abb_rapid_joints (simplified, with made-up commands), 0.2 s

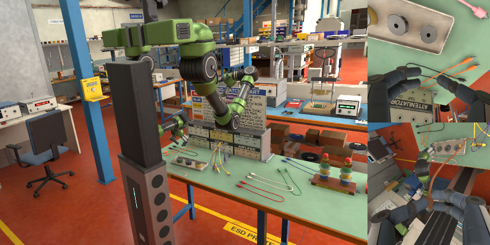R joints -12 31 97 93 -104 153, 466 60 487, -54 51 -67, 2 -79 -62, 3, tips 0 -9 126, 12 12 130, -12 12 131. L joints 2 -18 112 -43 -97 -65, 372 320 110, 25 12 -96, -43 90 0, 26, tips 0 22 129, 12 -21 131, -12 -21 131. Torso joints 816. Base. Camera -623 -970 838, 59 74 -33, 76 -65 -9
T_ROB_R: MoveAbsJ [-12.4,31.4,97.5,93.2,-104.3,153.4], v10, fine, tool0;
T_ROB_R: g_MoveTo 3.4;
T_ROB_R: Set_thumb [0.0,-8.7,126.3];
T_ROB_R: Set_index [11.5,11.5,130.0];
T_ROB_R: Set_middle [-11.5,12.1,131.4];
T_ROB_L: MoveAbsJ [1.6,-17.8,111.7,-42.9,-96.6,-64.7], v10, fine, tool0;
T_ROB_L: g_MoveTo 26.3;
T_ROB_L: Set_thumb [0.0,22.4,129.3];
T_ROB_L: Set_index [11.5,-20.9,131.0];
T_ROB_L: Set_middle [-11.5,-20.9,131.0];
Set_torso [816.0];
Set_base [0.0,0.0,0.0];

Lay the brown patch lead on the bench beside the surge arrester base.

T_ROB_R: MoveAbsJ [-11.6,34.6,95.9,98.5,-105.8,154.0], v150, fine, tool0;
T_ROB_R: g_MoveTo 0.0;
T_ROB_R: Set_thumb [0.0,4.4,118.1];
T_ROB_R: Set_index [11.5,0.3,123.6];
T_ROB_R: Set_middle [-11.5,-2.8,122.3];
T_ROB_L: Set_thumb [0.0,21.8,129.4];
T_ROB_L: Set_index [11.5,-21.0,131.1];
T_ROB_L: Set_middle [-11.5,-21.0,131.1];
Set_base [0.2,-0.1,0.0];
